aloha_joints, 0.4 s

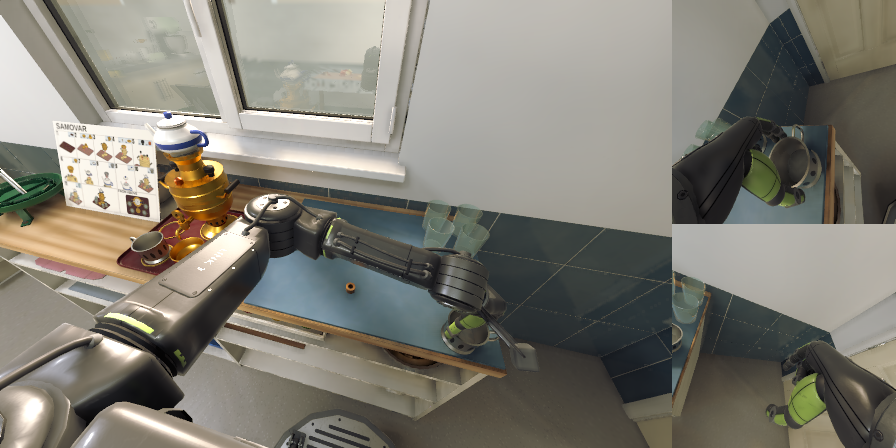R joints 126 93 -86 124 79 -105 53, 341 -442 303, -1 -1 -100, 88 -48 0, 38, tips 15 10 124, 15 84 125, 6 43 74, -10 40 66, -22 39 60. L joints 81 -1 -93 100 51 -65 55, 366 -194 72, 0 0 -100, -60 80 0, 80, tips 15 0 124, 23 -93 125, 6 -97 125, -10 -40 66, -21 -39 59. Torso joints 331. Base. Head 14 43. Camera 102 17 545, 71 18 -68, 25 -97 0
[1.411, -0.023, -1.622, 1.737, 0.892, -1.139, 0.955, 0.83, 0.015, 0.000, 0.124, 0.023, -0.093, 0.125, 0.006, -0.097, 0.125, -0.010, -0.040, 0.066, -0.021, -0.039, 0.059, 2.206, 1.616, -1.506, 2.170, 1.372, -1.828, 0.919, 0.39, 0.015, 0.010, 0.124, 0.015, 0.084, 0.125, 0.006, 0.043, 0.074, -0.010, 0.040, 0.066, -0.022, 0.039, 0.060, 0.331, 0.000, 0.000, 0.000, 0.249, 0.749]

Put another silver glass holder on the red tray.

[1.403, -0.024, -1.634, 1.735, 0.878, -1.129, 0.961, 0.73, 0.015, -0.003, 0.124, 0.023, -0.089, 0.125, 0.006, -0.089, 0.125, -0.010, -0.040, 0.066, -0.021, -0.039, 0.059, 2.206, 1.616, -1.507, 2.170, 1.372, -1.827, 0.919, 0.40, 0.015, 0.011, 0.124, 0.015, 0.083, 0.125, 0.006, 0.043, 0.075, -0.010, 0.040, 0.066, -0.021, 0.039, 0.060, 0.331, 0.000, 0.000, 0.000, 0.248, 0.749]
